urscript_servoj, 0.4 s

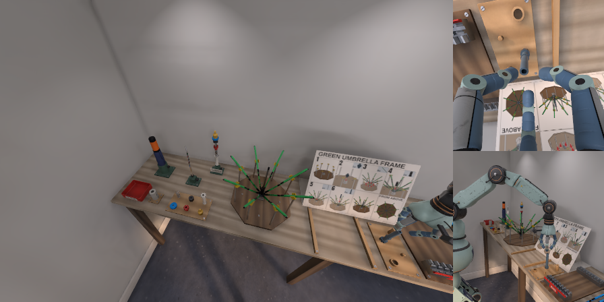R joints 39 41 77 7 56 -94, 447 -377 137, 0 1 -100, 63 78 1, 34, tips 0 -25 147, 21 12 147, -22 12 147. Torso joints 271. Base. Camera 54 229 740, 72 18 -67, 24 -97 0
servoj([0.6890, 0.7178, 1.3484, 0.1170, 0.9768, -1.6427])
rq_move(195)
set_thumb([0.000, -0.025, 0.147])
set_index([0.021, 0.012, 0.147])
set_middle([-0.022, 0.012, 0.147])
set_torso([0.271])
set_base([0.000, 0.000, 0.0000])

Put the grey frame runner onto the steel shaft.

servoj([0.6963, 0.7398, 1.3411, 0.1140, 0.9570, -1.6324])
set_thumb([0.000, -0.024, 0.147])
set_middle([-0.022, 0.013, 0.147])
set_base([0.000, 0.000, 0.0003])
